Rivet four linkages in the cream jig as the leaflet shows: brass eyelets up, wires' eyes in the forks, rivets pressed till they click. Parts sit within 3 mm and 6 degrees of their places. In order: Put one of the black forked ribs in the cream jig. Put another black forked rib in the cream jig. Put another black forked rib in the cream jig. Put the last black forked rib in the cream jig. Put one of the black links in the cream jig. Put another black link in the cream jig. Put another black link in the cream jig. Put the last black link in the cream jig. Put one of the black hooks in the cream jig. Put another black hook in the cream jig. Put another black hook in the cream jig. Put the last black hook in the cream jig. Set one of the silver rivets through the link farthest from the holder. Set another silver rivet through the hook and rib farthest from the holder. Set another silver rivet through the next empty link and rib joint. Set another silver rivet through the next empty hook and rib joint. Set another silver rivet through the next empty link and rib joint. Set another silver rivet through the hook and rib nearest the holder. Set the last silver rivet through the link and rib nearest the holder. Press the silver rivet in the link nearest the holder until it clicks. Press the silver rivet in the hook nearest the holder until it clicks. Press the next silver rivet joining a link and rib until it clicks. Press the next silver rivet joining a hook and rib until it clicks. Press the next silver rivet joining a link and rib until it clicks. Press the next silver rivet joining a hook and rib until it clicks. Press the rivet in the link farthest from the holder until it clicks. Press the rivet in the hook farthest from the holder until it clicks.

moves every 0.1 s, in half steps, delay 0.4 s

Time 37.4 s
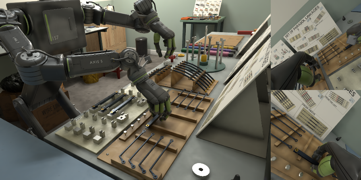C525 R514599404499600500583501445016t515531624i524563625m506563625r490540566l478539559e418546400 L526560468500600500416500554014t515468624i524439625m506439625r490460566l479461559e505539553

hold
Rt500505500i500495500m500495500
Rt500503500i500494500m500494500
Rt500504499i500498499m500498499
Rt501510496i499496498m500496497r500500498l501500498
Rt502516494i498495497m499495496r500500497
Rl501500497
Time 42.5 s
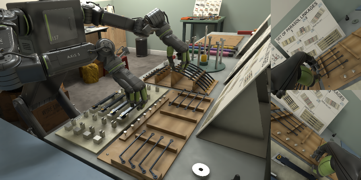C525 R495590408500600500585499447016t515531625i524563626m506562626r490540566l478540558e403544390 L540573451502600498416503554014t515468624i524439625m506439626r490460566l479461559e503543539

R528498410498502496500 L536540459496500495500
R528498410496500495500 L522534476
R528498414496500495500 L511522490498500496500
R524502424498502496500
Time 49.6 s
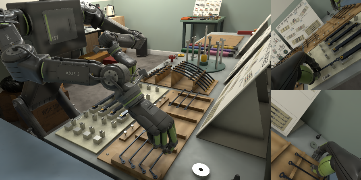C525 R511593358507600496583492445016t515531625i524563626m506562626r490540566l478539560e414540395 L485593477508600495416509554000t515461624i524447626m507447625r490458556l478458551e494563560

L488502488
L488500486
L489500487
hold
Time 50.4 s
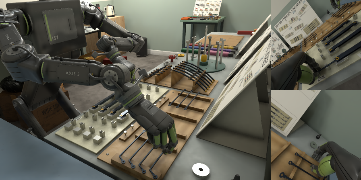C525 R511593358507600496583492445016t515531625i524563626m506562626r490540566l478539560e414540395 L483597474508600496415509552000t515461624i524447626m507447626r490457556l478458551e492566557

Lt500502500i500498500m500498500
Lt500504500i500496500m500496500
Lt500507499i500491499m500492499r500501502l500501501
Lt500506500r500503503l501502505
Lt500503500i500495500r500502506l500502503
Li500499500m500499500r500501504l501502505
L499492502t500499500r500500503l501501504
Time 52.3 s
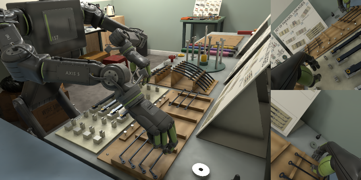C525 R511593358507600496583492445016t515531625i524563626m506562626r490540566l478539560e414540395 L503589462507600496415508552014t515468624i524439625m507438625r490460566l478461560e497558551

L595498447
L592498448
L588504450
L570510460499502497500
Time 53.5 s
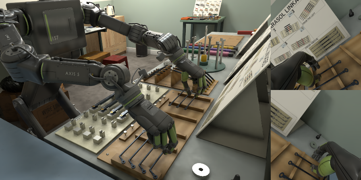C525 R511593358507600496583492445016t515531625i524563626m506562626r490540566l478539560e414540394 L552592435508600495416509554014t515468624i524439625m507438625r490460566l478461560e498548522

L496526502
L499522502
L499514502
hold
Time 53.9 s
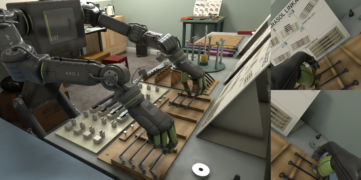C525 R511593358507600496583492445016t515531625i524563626m506562626r490540566l478539560e414540394 L552593435508600495416509554014t515468624i524439625m507438625r490460566l478461560e497548522

hold
hold
hold
hold
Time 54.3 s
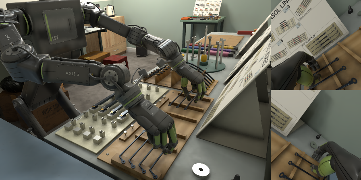C525 R511593358507600496583492445016t515531625i524563626m506562626r490540566l478539560e414540394 L551598435508600495416509554014t515468624i524439625m507438625r490460566l478461560e496551522

L500496504
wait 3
Lt500496500i500505500m500505500
hold
Li500505500m500505500
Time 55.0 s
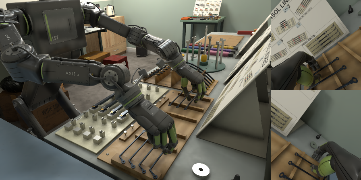C525 R511593358507600496583492445016t515531625i524563626m506562626r490540566l478539560e414540394 L551598435508600495416509554014t515468624i524439625m507438625r490460566l478461560e496551522

Lt500496500i500505500m500505500
Li500505500m500505500
Lt500497500i500505500m500505500
Lt500499499i500502499m499501499
Lt501494498i499503498m499502498r500500499l501500499
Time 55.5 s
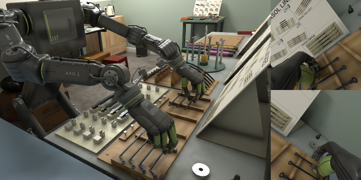C525 R511593358507600496583492445016t515531625i524563626m506562626r490540566l478539560e414540394 L551598435508600495416509554006t515464624i524443625m507443625r490460566l478461560e496551522

Lt501488496i498504498m499504497r500500497l501500497
Lt502487495i498505498m500505497
L497490501t501488496r500500497
L497478501i499506498m500506498r500500497l501500497
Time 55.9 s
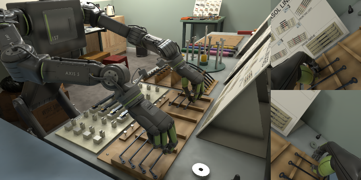C525 R511593358507600496583492445016t515531625i524563626m506562626r490540566l478539560e414540394 L551598435508600495416509554002t515464625i524447626m507447626r490460566l478461560e496551522

L494468506
L483462513r500500497e512486519
L464466525r500499497l500500498
L442474538
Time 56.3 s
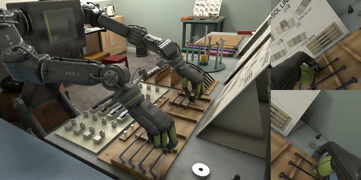C525 R511593358507600496583492445016t515531625i524563626m506562626r490540566l478539560e414540394 L551598435508600495416509554000t515461623i523447625m507447625r490460563l479461557e496550522

L425486548
L419492554r500499498l500499498
L416498555
L414500554e499516553
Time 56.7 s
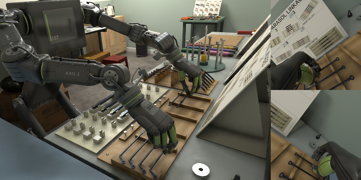C525 R511593358507600496583492445016t515531625i524563626m506562626r490540566l478539560e414540394 L547591437508600495416510554000t515462624i524447625m507447625r490460560l479461554e499549527

L414500554r499499499l500499499e499510548
L414500554
L414500554
L413500555
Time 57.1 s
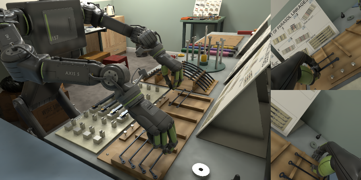C525 R511593358507600496583492445016t515531625i524563626m506562626r490540566l478539560e414540395 L531589448509599495416510554000t515462624i524447625m507447625r490459557l479460552e499554541

L418504551
L426508547e490512524
L441514537e493510519
L463518522
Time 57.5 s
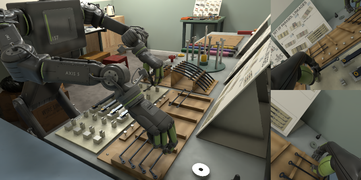C525 R511593358507600496583492445016t515531625i524563626m506562626r490540566l478539560e414540395 L512589460509599495416510554000t515462624i524447625m507447625r490458556l478459551e498557551

L481516512
L492506505
hold
hold
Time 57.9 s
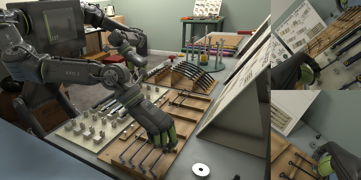C525 R511593358507600496583492445016t515531625i524563626m506562626r490540566l478539560e414540395 L497591469509599495416510554000t515462624i524447625m507447625r490458556l478459551e496560557

hold
hold
L498500499
hold
hold
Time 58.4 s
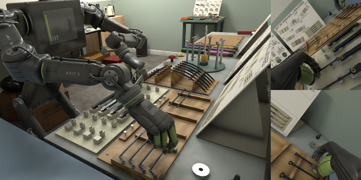C525 R511593358507600496583492445016t515531625i524563626m506562626r490540566l478539560e414540395 L494593471508600495416509554000t515462624i524447625m507447625r490458556l478459551e495561558

hold
L502502501
L502506501
L502510501501500503500
L500510500
L499512502500500500500
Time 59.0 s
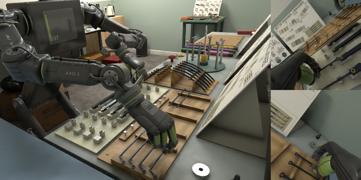C525 R511593358507600496583492445016t515531625i524563626m506562626r490540566l478539560e414540395 L494593471508600495416509554000t515462624i524447625m507447625r490458556l478459551e495561558

L497512501
L494508494
L491502488
L489500487
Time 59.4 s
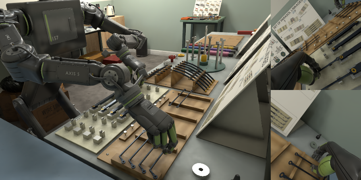C525 R511593358507600496583492445016t515531625i524563626m506562626r490540566l478539560e414540395 L495596470507600496416508554000t515462624i524447625m507447625r490458556l478459551e495562558

L491500488
L492500493
hold
hold
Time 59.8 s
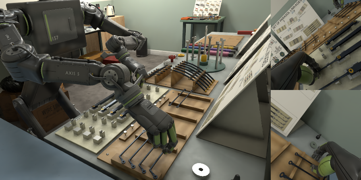C525 R511593358507600496583492445016t515531625i524563626m506562626r490540566l478539560e414540395 L494597469507600495416509554000t515462624i524447625m507447625r490458556l478459551e494563557

Lt501495498i499503499m499503498
Lt499500500i500501500m500501500
Lt500502500i500498500m500498500
Lt500504500i500496500m501496500
Lt500506500i500491500m500491500r500501502l500501502
Lt501506500i500492500r501503503l501502503
Lt501502501i500495500m499495500r500501506l501501505
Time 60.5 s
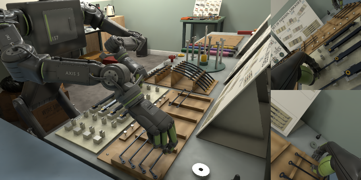C525 R511593358507600496583492445016t515531625i524563626m506562626r490540566l478539560e414540395 L493597467507600495416509554000t515462624i524447626m507447625r490458556l478459551e494564555

Li500499500m499499500
L500490500r500501503l500500502
L499478502t500499500r500500502l500500502
L504470498r500500502
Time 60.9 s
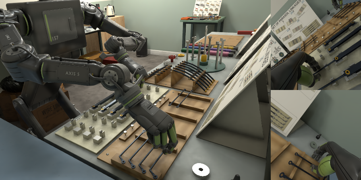C525 R511593358507600496583492445016t515531625i524563626m506562626r490540566l478539560e414540395 L493598467507600496416508554014t514468624i524440626m507439625r490459558l478460553e494564555

L518466490r500500502
L538470479r500500502l500500502
L562478467r500500502e516474481
L578488458
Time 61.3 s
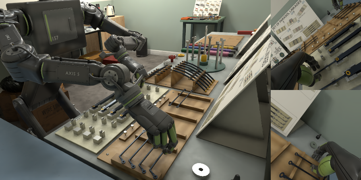C525 R511593358507600496583492445016t515531625i524563626m506562626r490540566l478539560e414540395 L493596468507600495416508554015t515468625i524439626m506438625r490460563l478461556e494563555

L586492453
L589496453
L586498453
L588498454e507480460
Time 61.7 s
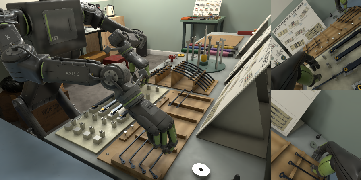C525 R511593358507600496583492445016t515531625i524563626m506562626r490540566l478539560e414540395 L501590463507600496416508554014t515468625i524439626m506438625r490460565l478461559e497559551

L588498454e506476455
L582500456
L576504459
L562510467
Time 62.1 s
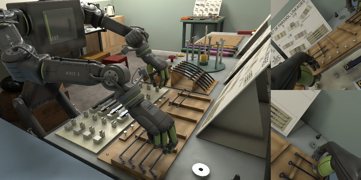C525 R511593358507600496583492445016t515531625i524563626m506562626r490540566l478539560e414540395 L520589452507600496416508554014t515468624i524439626m506438625r490460566l478461559e499556544

L540514480
L520512491
L505504499499500497500
hold
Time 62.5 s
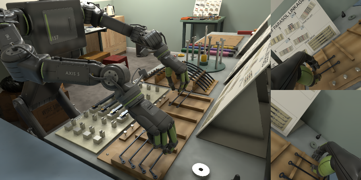C525 R511593358507600496583492445016t515531625i524563626m506562626r490540566l478539560e414540395 L539590443506600496416508554014t515468624i524439626m506438625r490460566l478461559e500551533

hold
hold
hold
L499514502
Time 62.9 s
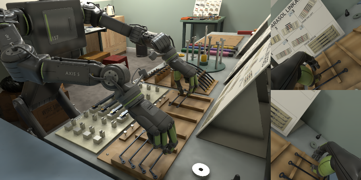C525 R511593358507600496583492445016t515531625i524563626m506562626r490540566l478539560e414540394 L545592439507600496416508554014t515468624i524439626m506438625r490460566l478461559e499551529

L499526502
L499526502
L499518502
L499508502
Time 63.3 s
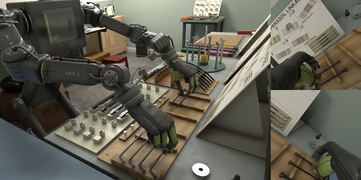C525 R511593358507600496583492445016t515531625i524563626m506562626r490540566l478539560e414540395 L545593439508600496416509554014t515468624i524439626m506438625r490460566l478461559e499551529

hold
hold
Lt500495500i500506500m500505500
hold
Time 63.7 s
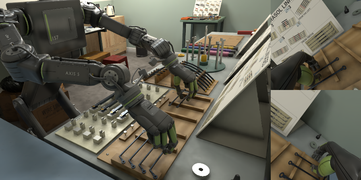C525 R511593358507600496583492445016t515531625i524563626m506562626r490540566l478539560e414540395 L545598439507600496416509554014t515468624i524439626m506438625r490460566l478461559e498553529

Lt500495500i500506500m500505500
Lt500495500i500506500m500505500
Lt500495500i500506500m500505500
Lt500498500i500502500m500505500
Lt500495498i499504498m500502498
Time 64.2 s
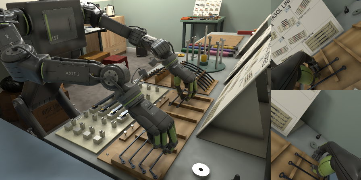C525 R511593358507600496583492445016t515531625i524563626m506562626r490540566l478539560e414540395 L545598439508600496416509554006t515464625i524443626m506442625r490460566l478461559e497553529

L498500503t501490496i498506497m500503497r500500498l501500498
L498498503t502484494i499505497m500504497r500500497
L499486502i499502498l501499497
L496472502i499502498r500500497
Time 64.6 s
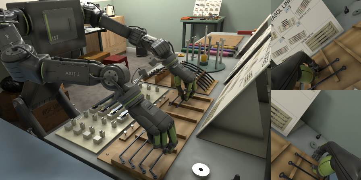C525 R511593358507600496583492445016t515531625i524563626m506562626r490540566l478539560e414540395 L545598439508600496416509554001t515463625i524447626m506446626r490460566l478461559e497553529

L488464509t503486495i499502498m499505497r500500497l501500498
L474462517i500502498l500500498e510490522
L451470531i500502498r500500497l500500498e510498538
L428480546e506510552
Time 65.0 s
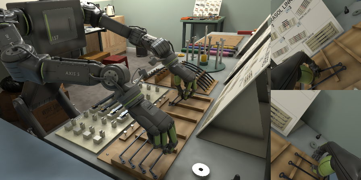C525 R511594358507600496583492445016t515531625i524563626m506562626r490540566l478539560e414540395 L545596439508600496416509554000t514462625i523450626m507446625r490460563l479460557e498553529

L415492552i499502498r500499497l500499498e501516557
L413496555
L412500554
L412500554t504486495i500502498m500505498r500499498l500499498
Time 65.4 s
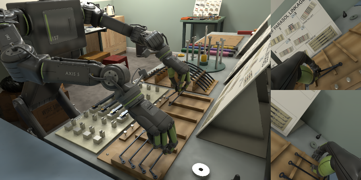C525 R511594358507600496583492445016t515531625i524563626m506562626r490540566l478539560e414540394 L537590444508600495416509554000t514462624i523450626m506446625r490460560l479460554e500551534

L418504551
L429510544
L448518532i499502498r499498499e492510521
L468520518
